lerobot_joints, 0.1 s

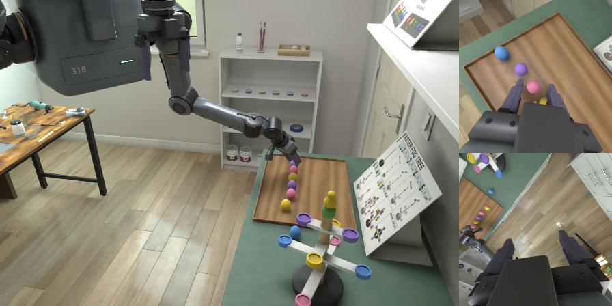R joints 149 3 -108 112 -50 49 -153, 316 55 601, 0 0 -100, 0 -100 0, 94. L joints -23 12 35 90 11 -56 46, 224 672 90, 8 57 -82, 99 -14 0, 50. Torso joints 766. Base. Camera 1025 -349 816, -67 56 -48, 65 76 -1
{"right_j1.pos": 149.4, "right_j2.pos": 3.5, "right_j3.pos": -107.9, "right_j4.pos": 111.9, "right_j5.pos": -50.0, "right_j6.pos": 49.2, "right_j7.pos": -152.8, "right_grip.pos": 100, "left_j1.pos": -22.9, "left_j2.pos": 12.2, "left_j3.pos": 34.8, "left_j4.pos": 90.4, "left_j5.pos": 11.0, "left_j6.pos": -56.4, "left_j7.pos": 46.4, "left_grip.pos": 53, "t1.pos": 765.7, "forward.pos": 0.0, "left.pos": 0.0, "turn_left.pos": 0.0}

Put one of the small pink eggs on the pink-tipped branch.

{"right_j1.pos": 149.4, "right_j2.pos": 3.5, "right_j3.pos": -107.9, "right_j4.pos": 111.9, "right_j5.pos": -50.0, "right_j6.pos": 49.2, "right_j7.pos": -152.8, "right_grip.pos": 100, "left_j1.pos": -22.2, "left_j2.pos": 12.5, "left_j3.pos": 34.5, "left_j4.pos": 88.5, "left_j5.pos": 11.0, "left_j6.pos": -55.2, "left_j7.pos": 46.5, "left_grip.pos": 53, "t1.pos": 765.6, "forward.pos": 0.0, "left.pos": 0.0, "turn_left.pos": 0.0}
